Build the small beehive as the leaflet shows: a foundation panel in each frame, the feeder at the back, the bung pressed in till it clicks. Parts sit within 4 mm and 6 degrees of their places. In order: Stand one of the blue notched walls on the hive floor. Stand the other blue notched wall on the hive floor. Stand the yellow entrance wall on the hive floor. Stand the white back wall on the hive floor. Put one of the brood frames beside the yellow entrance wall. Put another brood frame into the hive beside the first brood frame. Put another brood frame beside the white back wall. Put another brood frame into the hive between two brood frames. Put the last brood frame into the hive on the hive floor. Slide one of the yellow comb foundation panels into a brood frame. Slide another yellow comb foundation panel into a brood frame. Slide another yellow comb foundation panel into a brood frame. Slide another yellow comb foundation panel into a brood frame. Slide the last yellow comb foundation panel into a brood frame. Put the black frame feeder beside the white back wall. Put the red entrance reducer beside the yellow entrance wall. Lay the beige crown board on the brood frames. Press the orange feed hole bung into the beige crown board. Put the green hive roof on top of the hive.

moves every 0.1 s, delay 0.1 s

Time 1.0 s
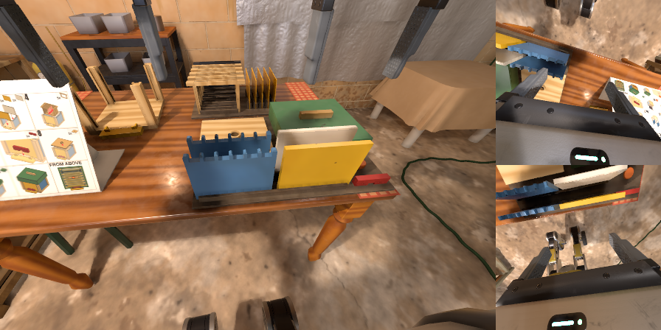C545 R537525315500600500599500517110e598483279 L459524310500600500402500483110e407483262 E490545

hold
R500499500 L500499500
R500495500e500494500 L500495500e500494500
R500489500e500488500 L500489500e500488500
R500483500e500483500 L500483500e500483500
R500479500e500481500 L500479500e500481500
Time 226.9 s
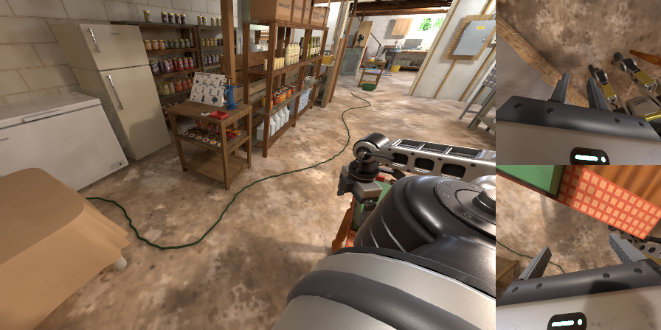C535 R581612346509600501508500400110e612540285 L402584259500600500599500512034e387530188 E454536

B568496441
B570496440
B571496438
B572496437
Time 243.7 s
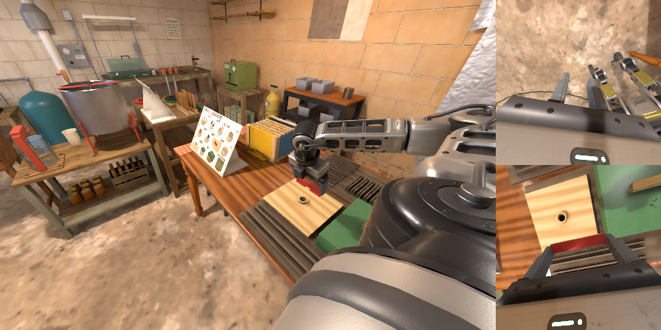C535 R554605367529593522561500420098e597536317 L403583259500600500599500512034e391530182 E454536

B565496424
B562496427
B559496431
B556497435
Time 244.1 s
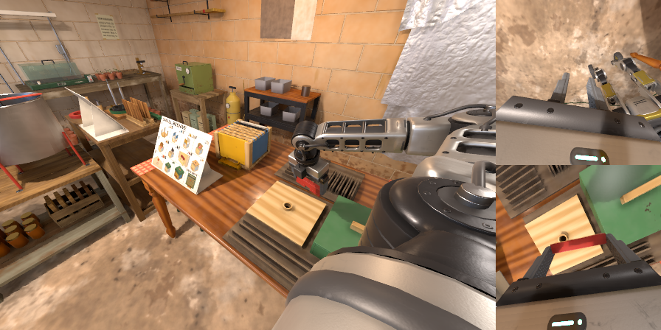C535 R554605367529593522561500420098e597536317 L403583259500600500599500512034e391530183 E454536

B552497439
L500500499 B548498444
B543498450
R500500500 B538498455
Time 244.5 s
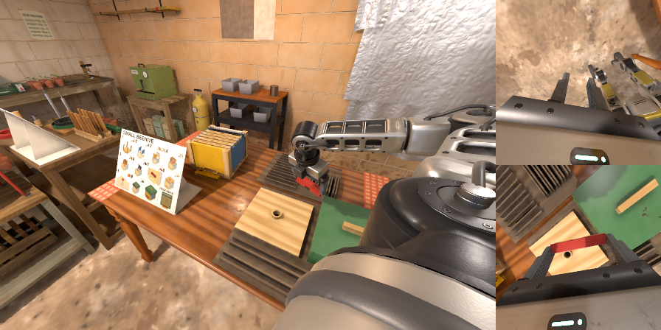C535 R554605367529593522561500420098e597536317 L403583259500600500599500512034e390530184 E454536

B533499461
R500500500 B528500468
L500500499 B522500474
B517499481
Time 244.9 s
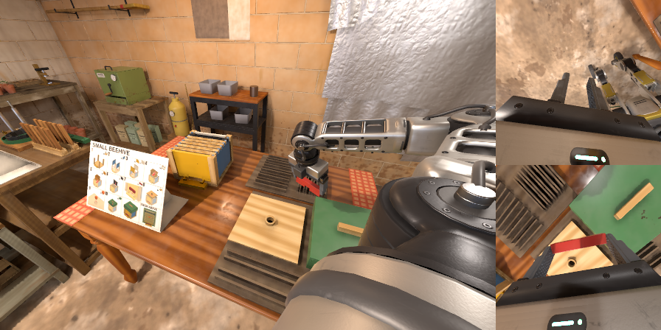C535 R554605367529593522561500420098e597536317 L403583259500600500599500512034e389530186 E454536

R500500500 B511500488
L500500499 B505500494
hold
hold
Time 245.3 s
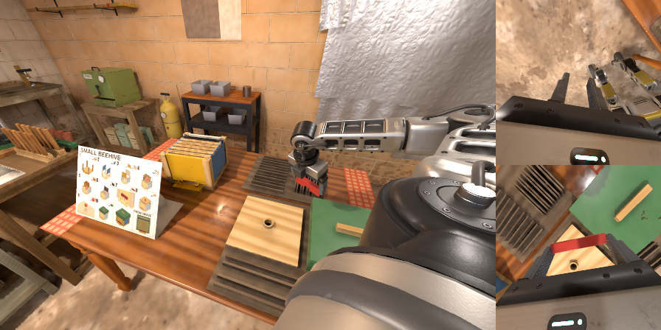C535 R554605367529593522561500420098e597536317 L403583258500600500599500512034e387530188 E454536

hold
hold
R502500506500498500500
R504500512500496500500
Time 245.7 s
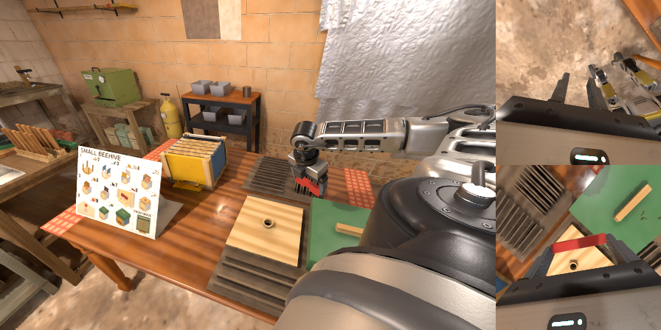C535 R554605368529593522561500421098e596536317 L402583258500600500599500512034e387530188 E454536

R503500512500496500500
R502500508500497500500
hold
hold
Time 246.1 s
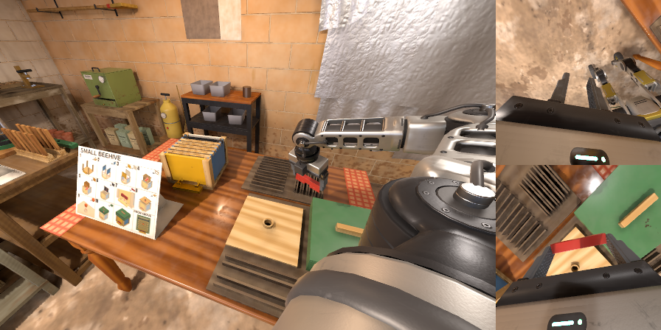C535 R555605372527593523565500424098e596536318 L402583258500600500599500512034e387530188 E454536

hold
B498500502
B493500506
B490500509
hold
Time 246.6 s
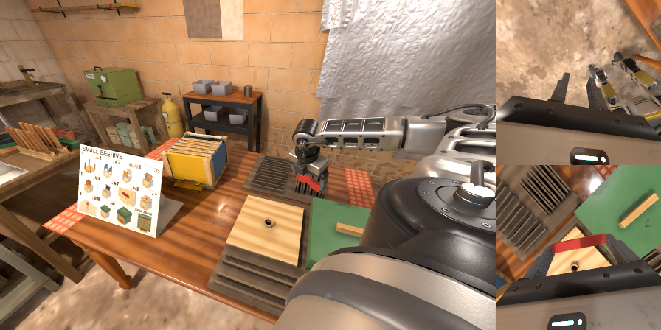C535 R555605372528593523565500424098e596536318 L403583258500600500599500512034e387530189 E454536

B505500507
B518500515
B531501526
R497500501 L498501500 B541501536
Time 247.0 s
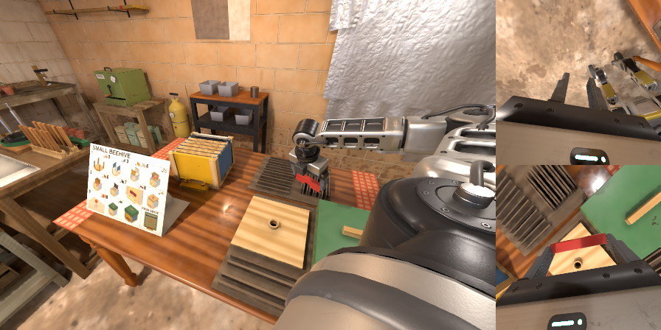C535 R555605372527593524565500424098e598536316 L402583258500600500599500512034e388530188 E454536

B550502544
B557502550
R499500501 B561503554
R499500501500499500500 B563503556
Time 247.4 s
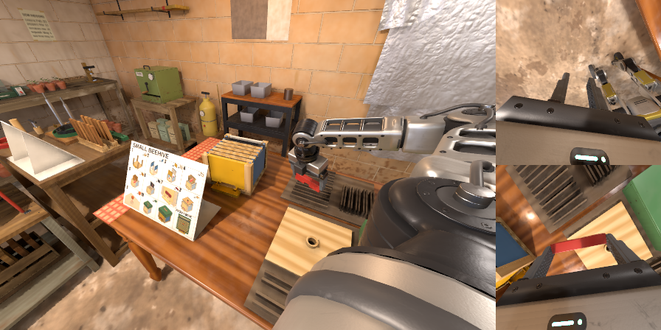C535 R555605372527593523565500424098e600536314 L402583258500600500599500512034e389530188 E454536

B563504556
L500500499 B560503553
B554503549
B546502542
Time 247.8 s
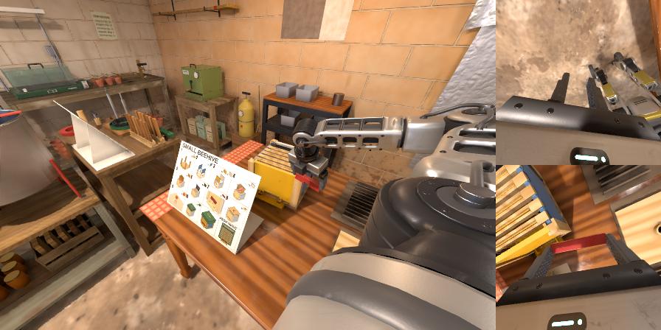C535 R555605372527593523566500424098e600536314 L402583258500600500599500512034e389530187 E454536

B537501533
B527501524
R502500499 B515500513
R502499498 L501499500
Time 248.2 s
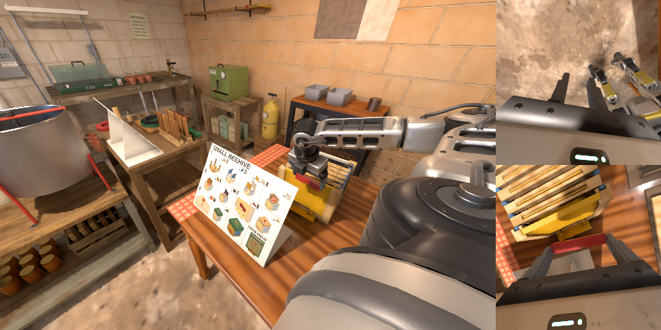C535 R555605372527593523565500424098e597536316 L403583258500600500599500512034e388530187 E454536

L502499500
hold
hold
hold
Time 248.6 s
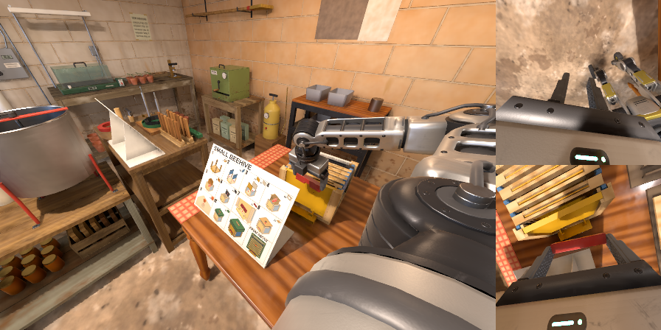C535 R555605372527593524566500424098e596536318 L402583258500600500599500512034e387530188 E454536

hold
hold
R501510505497498503500
R503520511494496507500
R504526515490494510500
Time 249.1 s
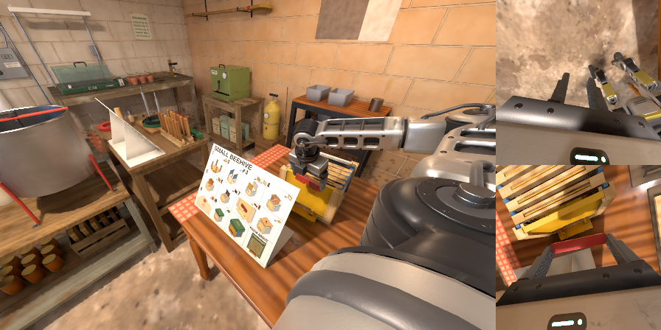C535 R555607373525594522566500425098e596536318 L403583258500600500599500512034e387530188 E454536

R505529518489492512500
R505534518489492511500
R504538516490493510500
R503536512493495507500
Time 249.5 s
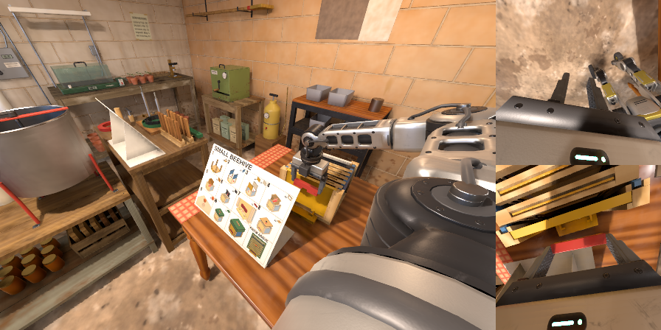C535 R557620380508599508574499433098e592537322 L402583258500600500599500512034e387530188 E454536

R503531508496497504500
R502521503
R501513501
R501508501504500497500
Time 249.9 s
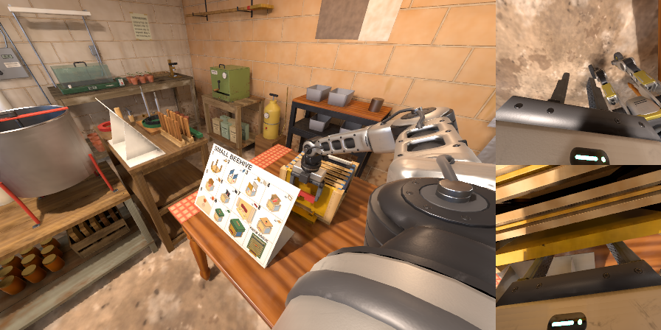C535 R558634384501600500577500437098e584540329 L402583258500600500599500512034e387530188 E454536

R501507501507500494500
R501507502510500492500
R502508502512500491500
R502509502512500490500
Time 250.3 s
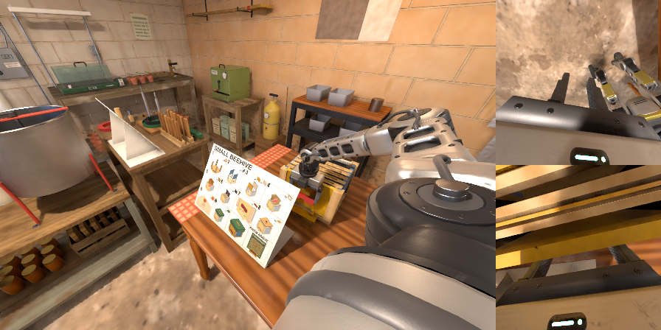C535 R559637385508599510577500437098e584540329 L402583258500600500599500512034e387530188 E454536

R502509502511500491500
R500512502508500494500
R500515501505500496500
R501515500503500497500
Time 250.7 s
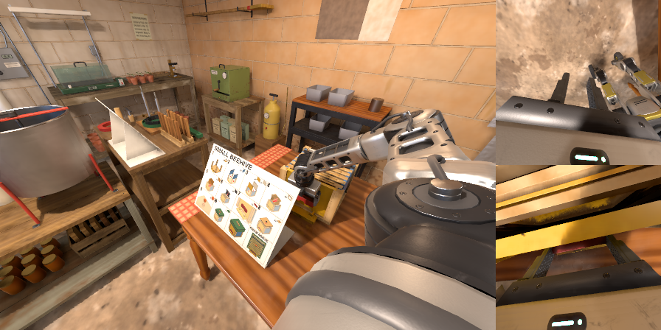C535 R559642385520595525577500437098e582542330 L402583258500600500599500512034e387530188 E454536

R501511500
R500506500
R500502500
hold
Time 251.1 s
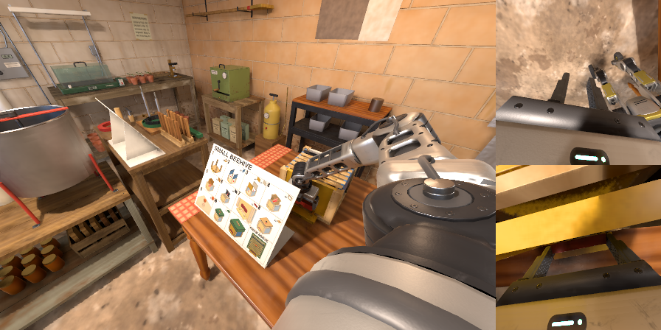C535 R560647386523593528577500437098e580544332 L402583258500600500599500512034e387530188 E454536

hold
hold
R501505501
R503510502
R502511502
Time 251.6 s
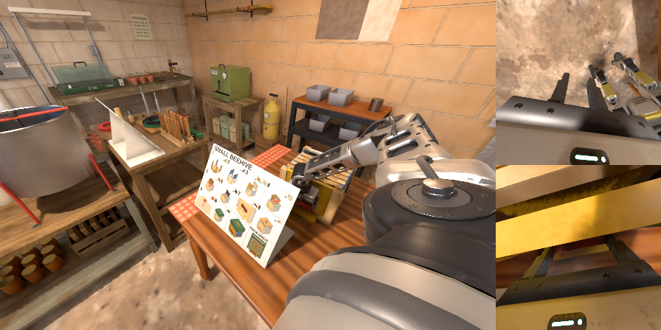C535 R560648386523593528577500437098e579544332 L402583258500600500599500512034e387530188 E454536

R501510501e492503505
R500509500
R499507501
hold
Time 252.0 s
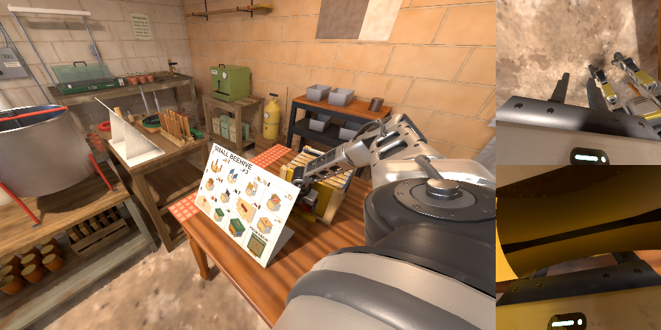C535 R560652386523593528577500437098e576545334 L402583258500600500599500512034e387530188 E454536

hold
R500501500
hold
hold
R500501500500499500510
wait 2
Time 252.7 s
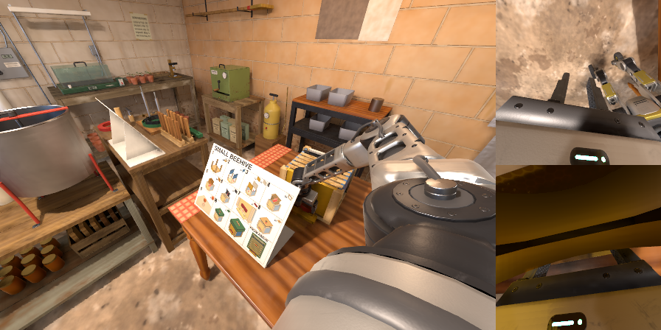C535 R560653386523593528578500437103e575546334 L402583258500600500599500512034e387530188 E454536

hold
R500495500
R500486499
R499479499
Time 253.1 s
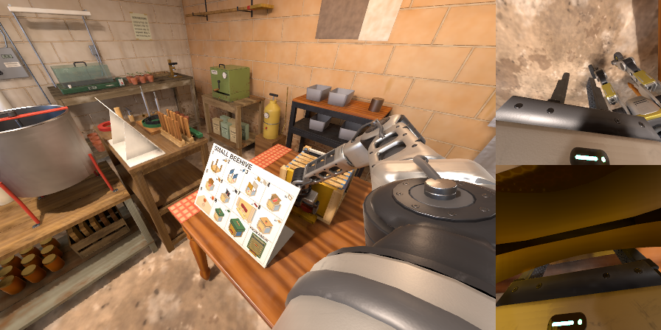C535 R560652386523593528578500437108e576546334 L402583258500600500599500512034e387530188 E454536

R499476499
R499478499498500502500
R499483499495500504500
R499487498492501506460
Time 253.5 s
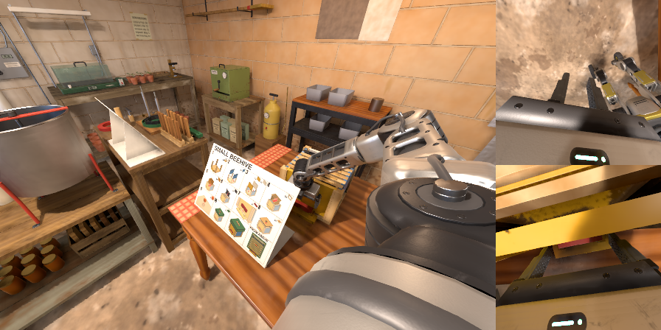C535 R560643386521594527578500437108e582541331 L402583258500600500599500512034e387530188 E454536

R498490498489501508460
R499492498488500509460
R498492498489500509489
R498493498491500508500
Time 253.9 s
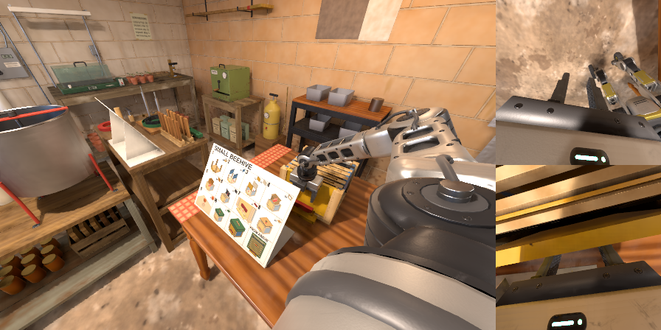C535 R559638385511599512578500437066e584540329 L402583258500600500599500512034e387530188 E454536

R499494499492500507500
R499494499495500505500
R499493499497500502500
R498484496500499500500
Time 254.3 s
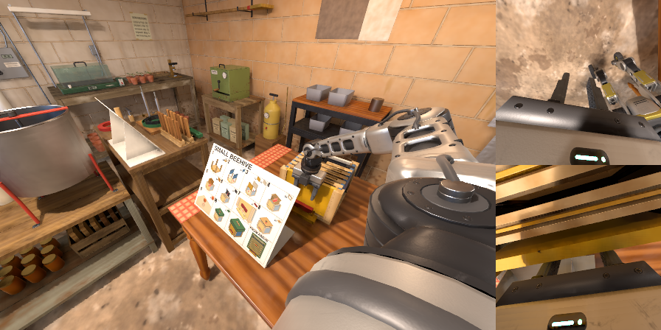C535 R559635384500600501578500437064e584540329 L402583258500600500599500512034e387530188 E454536

R496472491503498498500
R494463485505498496500
R491460479506497495500
R490464478506496495500
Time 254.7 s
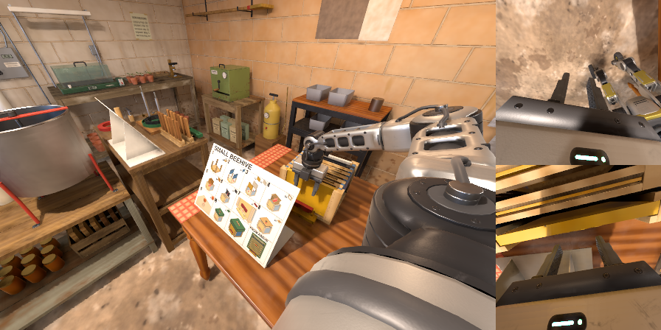C535 R557624380503600504579501439064e591537323 L402583258500600500599500512034e387530188 E454536

R491471481506496495500
R493479486505498496500
R495487491503499498500
R497493495501499499500
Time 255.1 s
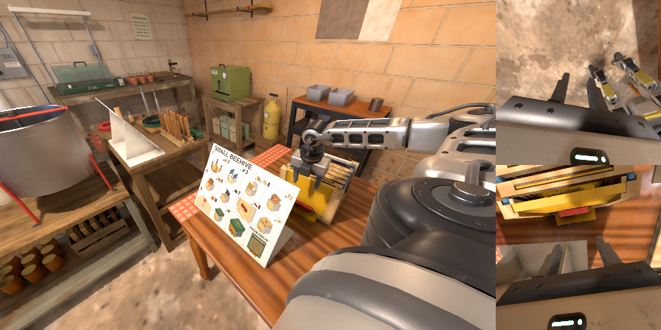C535 R553610372509599514582501443064e597535316 L402583258500600500599500512034e387530188 E454536

hold
hold
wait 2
B499500500
B493500497
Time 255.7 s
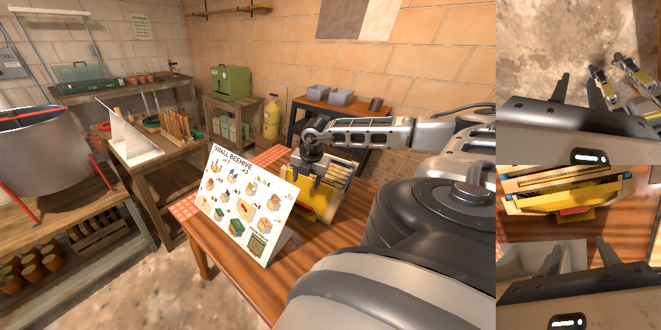C535 R552608371510598515583500444064e598535315 L402583258500600500599500512034e387530188 E454536

B482500491
B470500485
B459501480
B450501476
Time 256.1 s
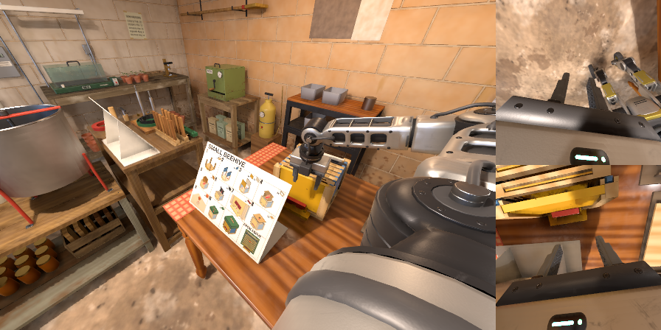C535 R552609371510598515583500443064e598535315 L403583258500600500599500512034e387530188 E454536

R501499499 B443502472
R502500499 L501499500 B439502470
B437502469
B438501470
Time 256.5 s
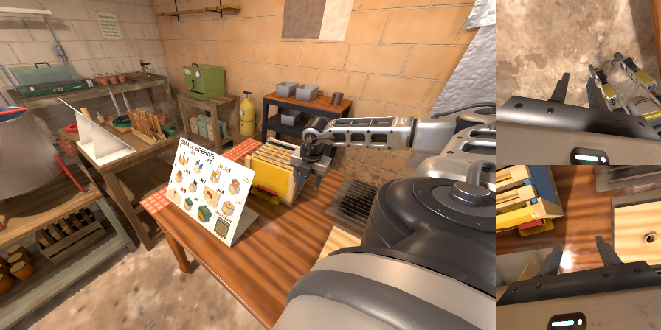C535 R553608371510598515582500443064e598535315 L403583259500600500599500512034e387530188 E454536

B442501472
B448501474
B455501478
B465501483
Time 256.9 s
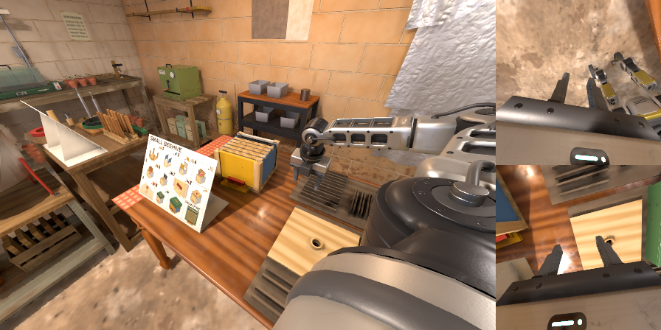C535 R552609371510598515583501444064e598535315 L402583259500600500599500512034e387530188 E454536

R498500501 L499501500 B477501489
B489500494
hold
hold
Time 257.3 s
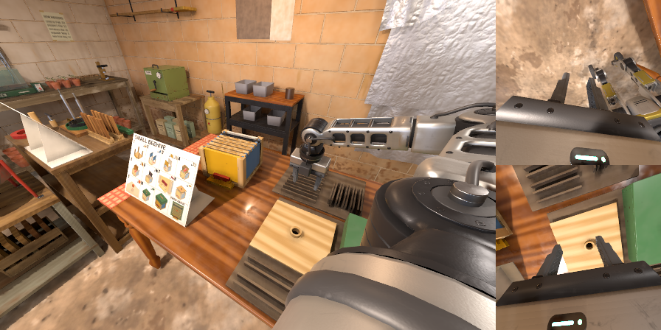C535 R552608371510598515583501444064e598535316 L402583259500600500599500512034e387530188 E454536

hold
hold
hold
hold
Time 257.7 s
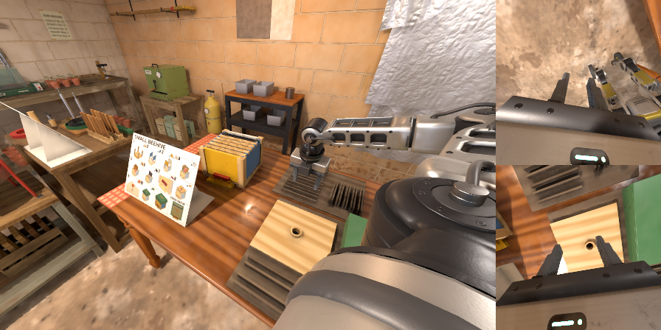C535 R552608371510598515583500444064e598535315 L402583258500600500599500512034e387530188 E454536

R498512493498499501500
R495525485496498502500
R494537479495498503500
R493544477495498504500
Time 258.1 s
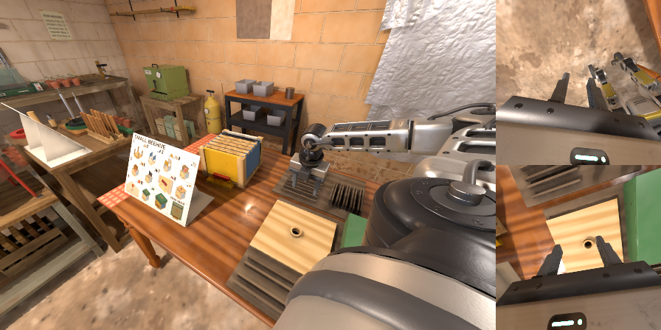C535 R551614368508599512583500445064e597535316 L402583258500600500599500512034e387530188 E454536

R493546476494498504500
R493544478494498504500
R494538481495498503500
R496529484496498503500
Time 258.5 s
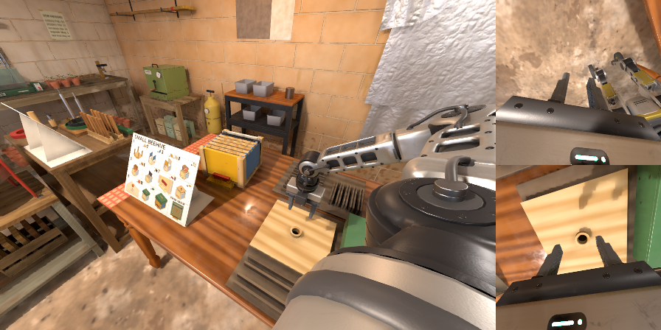C535 R548634358503600504585500447064e593536321 L402583258500600500599500512034e387530188 E454536

R498520490
R499512496
R499506499
R500501500
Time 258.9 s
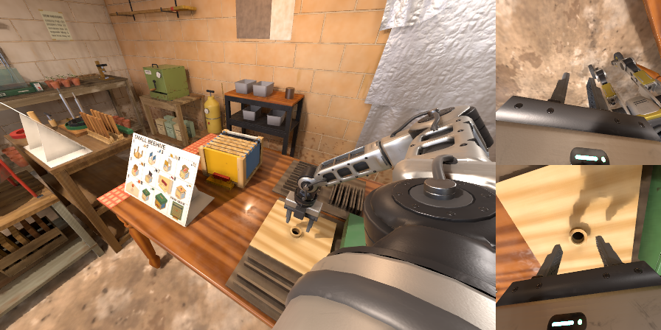C535 R547643353500600500586500449064e590538324 L402583258500600500599500512034e387530188 E454536

hold
hold
hold
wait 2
R500500501
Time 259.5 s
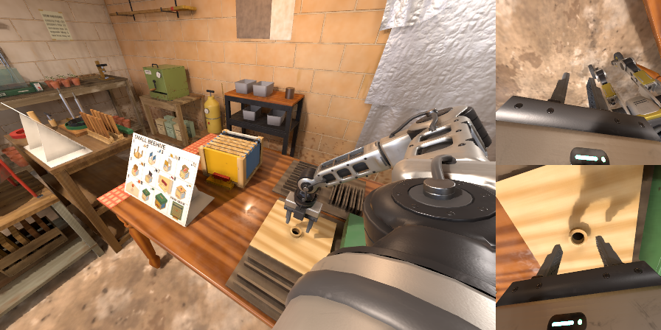C535 R547644353500600500586500449064e590538324 L402583258500600500599500512034e387530188 E454536

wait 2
R499500500
hold
R500501500
R500509500
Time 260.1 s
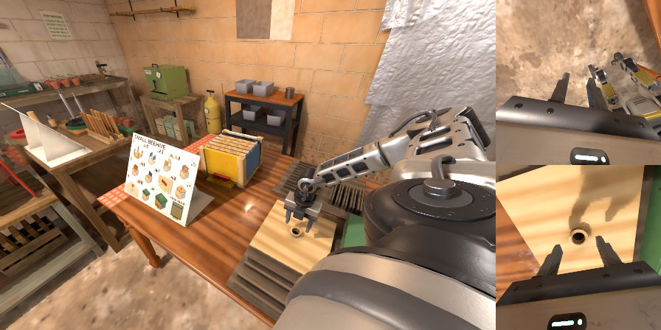C535 R547644353500600500586500449064e590538324 L402583258500600500599500512034e387530188 E454536

R500517499
R499519500
R499517500
R500513500
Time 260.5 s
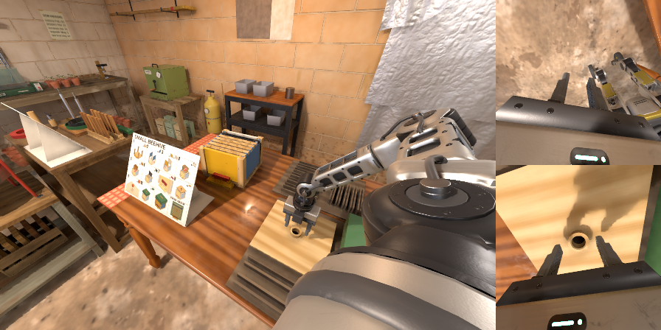C535 R547650353500600500586500449064e587540327 L402583258500600500599500512034e387530188 E454536

R500508500
R500504500
hold
hold
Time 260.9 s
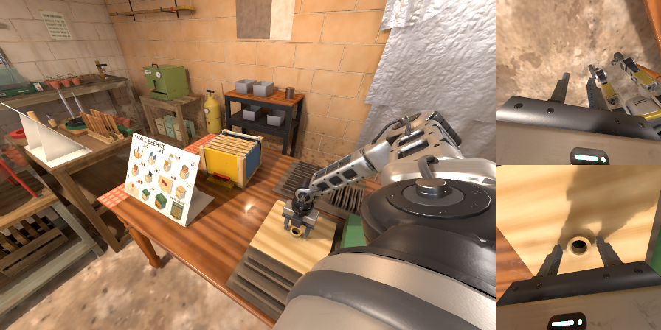C535 R547654353500600500586500449064e584542329 L402583258500600500599500512034e387530188 E454536

R500500500500500500460
R500500500500500500460
R500500500500500500460
R500499500500500500490
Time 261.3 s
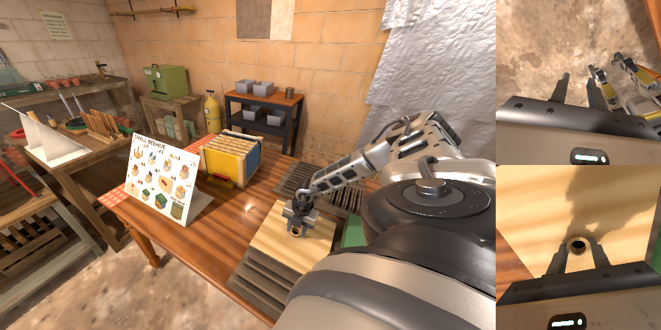C535 R547654353500600500586500449041e584542329 L402583258500600500599500512034e387530188 E454536

R500499500500500500490
R500500500500500500490
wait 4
R500487500
R501473500
R503462502
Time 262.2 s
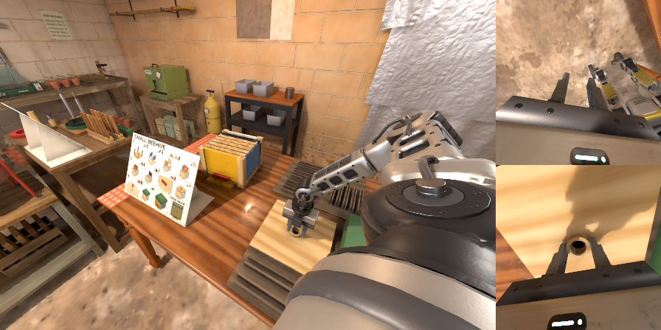C535 R547652353500600500586500449042e586541328 L402583258500600500599500512034e387530188 E454536

R508456503
R521460508499501500500e526488474
R533468512499503500500e523493474
R539473514500503500500
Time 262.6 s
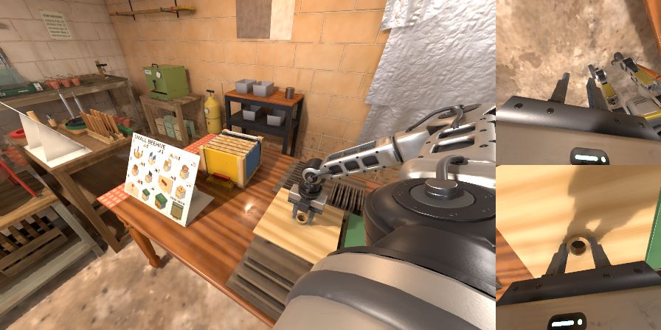C535 R551634355500600500586500449042e595535319 L403583258500600500599500512034e387530188 E454536

R540474515501503500500
R540474515500503500500
R540473515500502500500
R540473515500502500500e508500486
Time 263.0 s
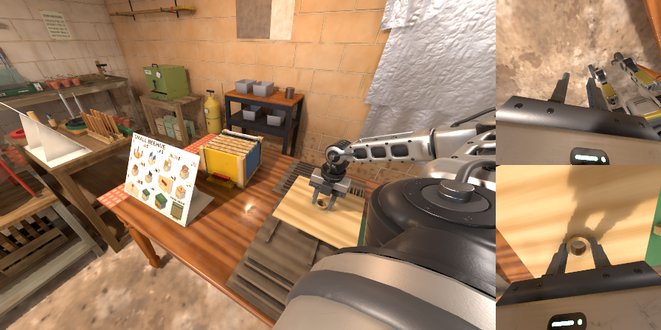C535 R569623361500600500583500445042e603532308 L402583258500600500599500512034e387530188 E454536

R539474515500503500500
R538475515500503499500
R536476514501502499500
R529480511501502500500
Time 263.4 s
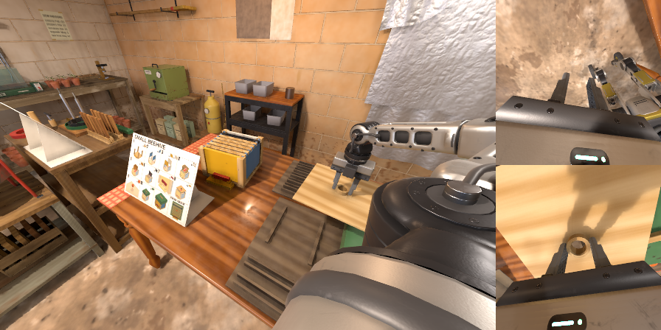C535 R586611368500600499581500442042e605531303 L402583258500600500599500512034e387530188 E454536

R523484508500502500500
R516489506
R509494504
R504497501
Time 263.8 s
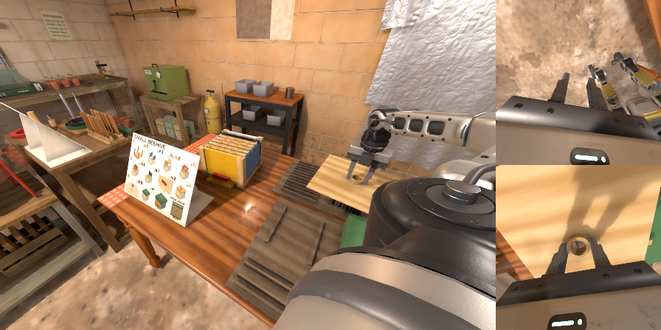C535 R597604372499600500580500440042e606531302 L402583258500600500599500512034e387530188 E454536

hold
hold
hold
B501500500
B506500502
